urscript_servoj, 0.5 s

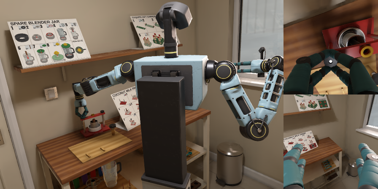R joints -13 22 66 143 -73 88 -112, 340 -314 1341, 76 62 -20, 62 -78 -9, 112, tips 19 -66 131, 19 66 131, -19 66 131, -19 -66 131. L joints -35 67 40 52 -106 81 -96, 202 748 1007, -1 0 -100, 71 -71 -1, 0, tips 19 2 129, 19 -7 130, -19 -6 129, -19 7 130. Torso joints 884. Base. Camera -948 -330 1588, 85 43 -29, 43 -90 -8
servoj([-0.2226, 0.3810, 1.1471, 2.4914, -1.2730, 1.5324, -1.9494]) # right
rq_move(0) # right
set_thumb([0.019, -0.066, 0.131]) # right
set_index([0.019, 0.066, 0.131]) # right
set_middle([-0.019, 0.066, 0.131]) # right
set_ring([-0.019, -0.066, 0.131]) # right
servoj([-0.6164, 1.1730, 0.6998, 0.9000, -1.8584, 1.4060, -1.6759]) # left
rq_move(255) # left
set_thumb([0.019, 0.002, 0.129]) # left
set_index([0.019, -0.007, 0.130]) # left
set_middle([-0.019, -0.006, 0.129]) # left
set_ring([-0.019, 0.007, 0.130]) # left
set_torso([0.884])
set_base([0.000, 0.000, 0.0000])

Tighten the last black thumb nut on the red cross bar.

servoj([-0.2227, 0.3808, 1.1475, 2.4885, -1.2724, 1.5333, -1.9517]) # right
servoj([-0.6459, 1.1858, 0.6976, 0.9021, -1.8280, 1.3946, -2.0530]) # left
set_thumb([0.018, -0.001, 0.127]) # left
set_index([0.019, 0.005, 0.125]) # left
set_middle([-0.019, 0.000, 0.126]) # left
set_ring([-0.019, -0.003, 0.125]) # left
